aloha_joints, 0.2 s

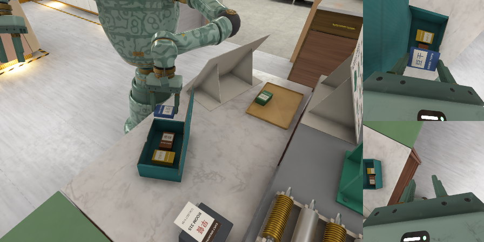R joints 104 52 -80 99 112 -102 70, 584 -272 371, 41 6 -91, 15 -99 0, 42. L joints 87 38 -80 88 101 -99 76, 593 210 211, 23 -1 -97, -7 -100 -1, 69. Torso joints 295. Base. Camera 1133 322 702, -70 -7 -71, -10 99 0
[1.511, 0.661, -1.404, 1.534, 1.761, -1.731, 1.329, 0.63, 1.823, 0.911, -1.391, 1.725, 1.960, -1.785, 1.214, 0.39, 0.295, 0.000, 0.000, 0.000]

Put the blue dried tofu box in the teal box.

[1.438, 0.525, -1.382, 1.261, 1.647, -1.608, 1.149, 0.62, 1.823, 0.911, -1.390, 1.726, 1.961, -1.784, 1.214, 0.39, 0.295, 0.000, 0.000, 0.000]
